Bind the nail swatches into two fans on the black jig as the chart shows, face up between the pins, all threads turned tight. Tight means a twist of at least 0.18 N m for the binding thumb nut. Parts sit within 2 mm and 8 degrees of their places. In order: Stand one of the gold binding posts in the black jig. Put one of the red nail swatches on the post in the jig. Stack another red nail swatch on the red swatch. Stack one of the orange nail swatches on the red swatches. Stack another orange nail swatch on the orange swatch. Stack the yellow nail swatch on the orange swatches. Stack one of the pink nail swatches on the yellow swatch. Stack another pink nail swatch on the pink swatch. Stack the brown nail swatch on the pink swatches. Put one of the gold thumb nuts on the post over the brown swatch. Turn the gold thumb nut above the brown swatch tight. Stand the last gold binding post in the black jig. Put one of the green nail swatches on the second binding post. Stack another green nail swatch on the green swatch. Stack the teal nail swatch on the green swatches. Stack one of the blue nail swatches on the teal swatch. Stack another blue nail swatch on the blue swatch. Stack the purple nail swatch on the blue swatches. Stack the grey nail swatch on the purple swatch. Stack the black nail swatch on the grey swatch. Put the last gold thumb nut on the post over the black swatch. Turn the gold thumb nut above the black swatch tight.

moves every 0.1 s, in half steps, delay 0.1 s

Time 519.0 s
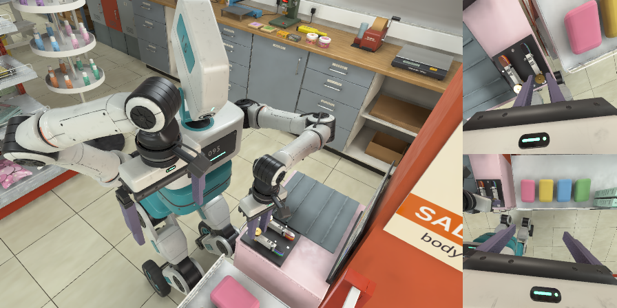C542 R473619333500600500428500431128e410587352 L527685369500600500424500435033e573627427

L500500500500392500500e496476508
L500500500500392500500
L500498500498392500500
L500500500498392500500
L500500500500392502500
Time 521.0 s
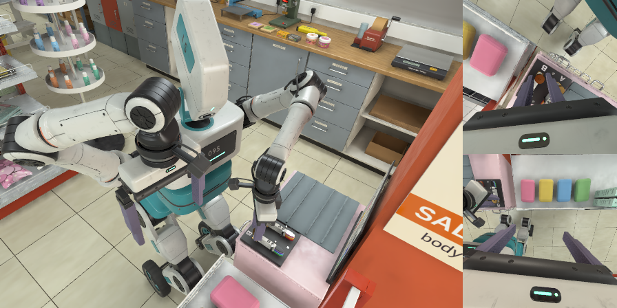C542 R473619333500600500428500431128e409587352 L527684369500600500486500599033e558597435

hold
L500500500500502500467
hold
L500500500500500500500
hold
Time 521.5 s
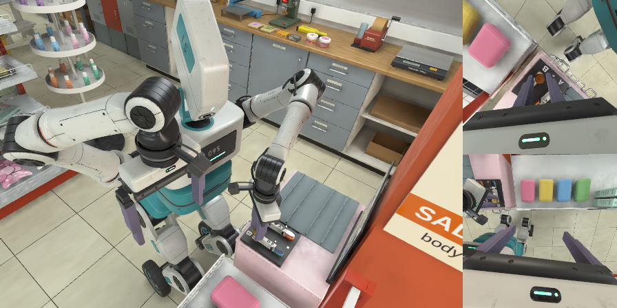C542 R473619333500600500428500431128e409587352 L527685369500600500477500597033e557597435

hold
hold
L500500500500508500500
L500500500500546500500
L500500500500586500500
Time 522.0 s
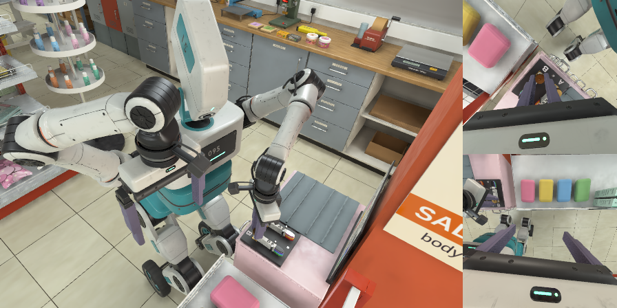C542 R473619333500600500428500431128e409587352 L527684369500600500479500598023e557597435

L500500500500602500500
L500500500500604500500
L500500500500604500500e522526493
L500500500500606502500
L500500500500606502500
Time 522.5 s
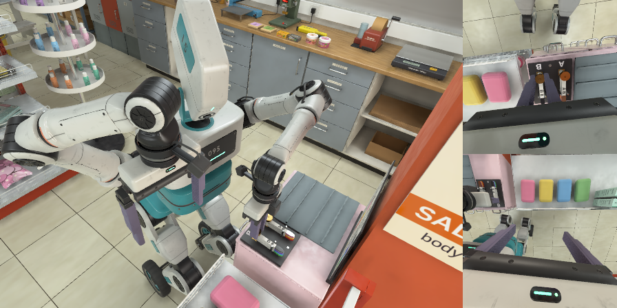C542 R473619333500600500428500431128e409587352 L527684369501600500566500575023e564604433

L498500500500606500500
L498500500500606500500
L498500500500606502500e512524495
L498502500500604502500
L498502500500604500500
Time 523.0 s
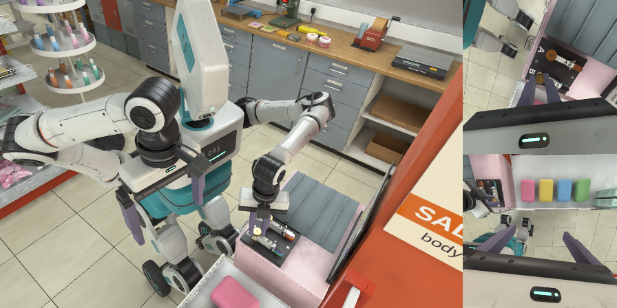C542 R473619333500600500428500431128e409587352 L527684369500600500596500473023e570614431

L498500500502606500500
L498500500502606502500
L498500502500606502500
L498502502500606502500
L498502502502606502500e504518494
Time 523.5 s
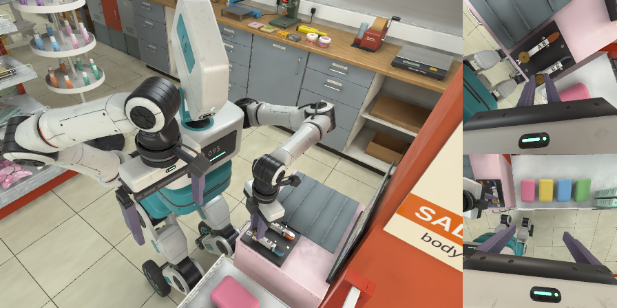C542 R473619333500600500428500431128e409587352 L527685369501600499527499404023e573621429

L500502500502606500500
L498500502502606500500
L500500502502604500500
L500500502500592500500
L500500502500578500500
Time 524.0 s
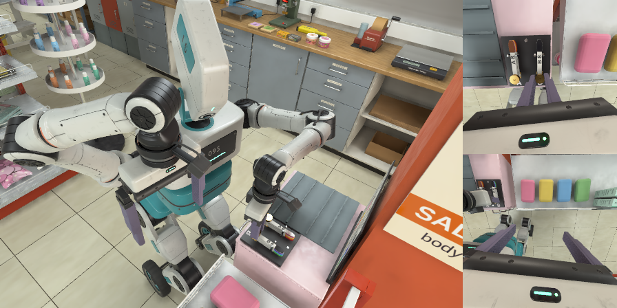C542 R473619333500600500428500431128e409587352 L527685369500600500435500424023e574627427

L500500500502572500500
L500500500502570500500
L500500500500570500500
L498500500498572500500e500504498
L498500500500572500500
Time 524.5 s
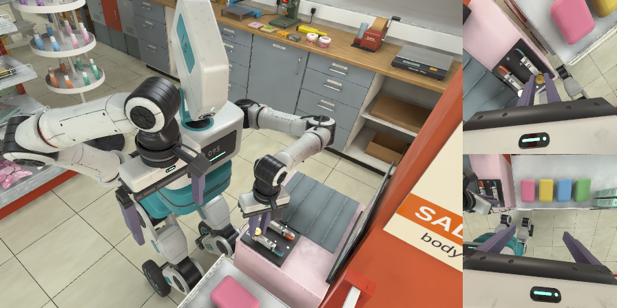C542 R473619333500600500428500431128e409587352 L527685369500600500404500474024e574630426

L500500500500566500500
L500500500500542500500
hold
hold
L498500500500502500510
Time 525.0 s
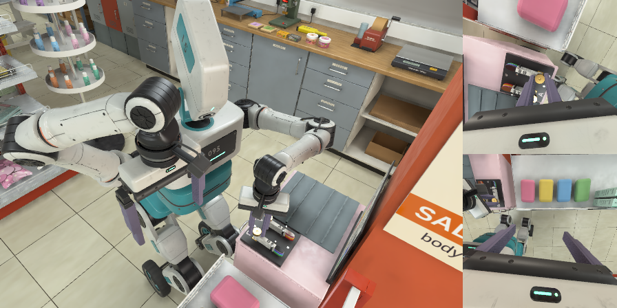C542 R473619333500600500428500431128e409587352 L527685369500600500402500518025e574631426

L498500500500502500508
hold
hold
L500498500
L502482500
L502462500500500500540
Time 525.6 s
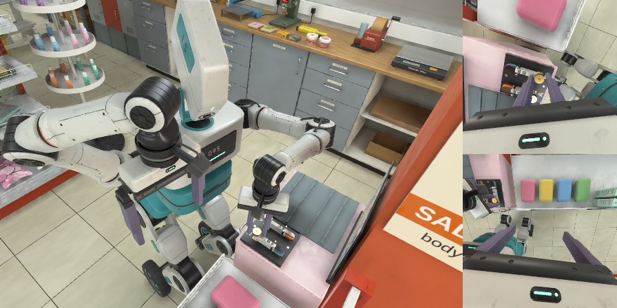C542 R473619333500600500428500431128e409587352 L527684369500600500402500519033e574631426

L500448504500500500540
L499440512500500500540e493454514
L502432532500500500540e498440530
L503430550500500500540e507450541
L502438564500500500530e511452551
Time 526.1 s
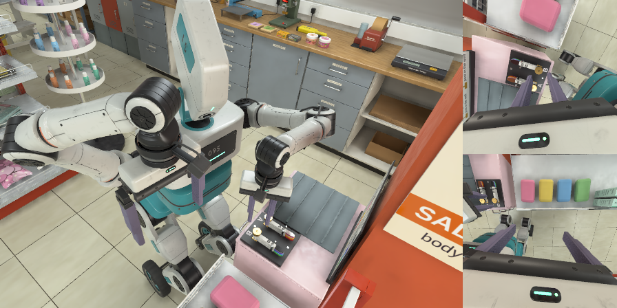C542 R473619333500600500428500431128e409587352 L527670373500600500402500519050e573621429

L502448566e511452555
L501462554e509468543
L500474538
L501488520
hold
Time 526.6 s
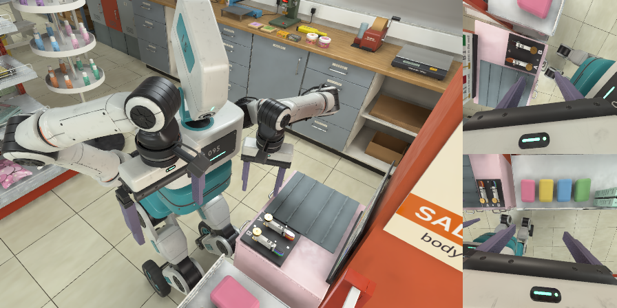C542 R473619333500600500428500431128e409587352 L527657388500600499402500519080e576611441

L500500500
hold
hold
hold
hold
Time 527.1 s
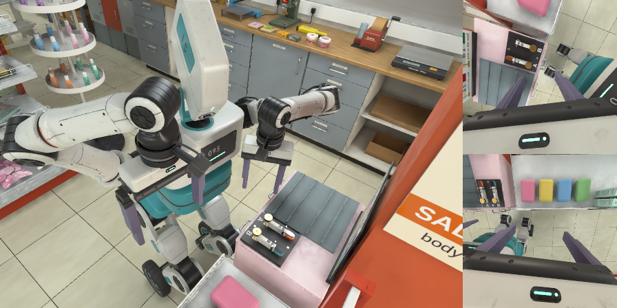C542 R473619333500600500428500431128e409587352 L527656389500600500402500519080e576611442

hold
hold
hold
hold
hold
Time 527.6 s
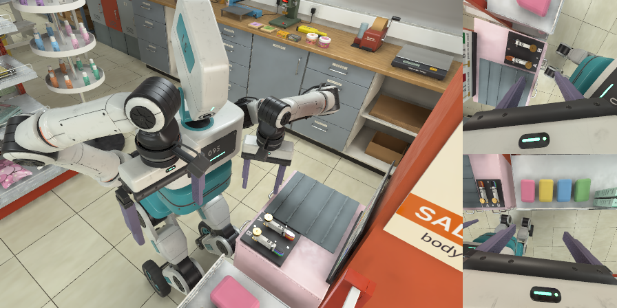C542 R473619333500600500428500431128e409587352 L527656389500600500402500519080e576611442

done
